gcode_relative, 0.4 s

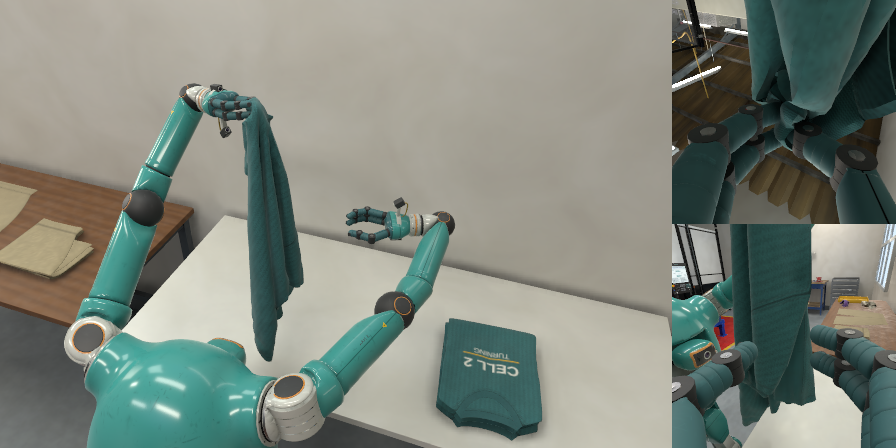R 527 -202 484, -37 93 1, 93 37 2, 40, tips 0 -29 146, 12 28 147, -12 28 147. L 416 15 828, -44 -87 22, 89 -46 -1, 0, tips 0 5 147, 12 -6 147, -12 -5 148. Base. Camera -549 -499 1319, 76 24 -60, 32 -95 2

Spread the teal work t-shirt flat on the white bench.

T1 G91 G1 X0.0 Y0.0 Z0.0 A0.0 B0.0 C0.0 S40.3
T2 G91 G1 X-1.9 Y-0.8 Z-0.5 A-0.4 B0.0 C-1.2 S0.0
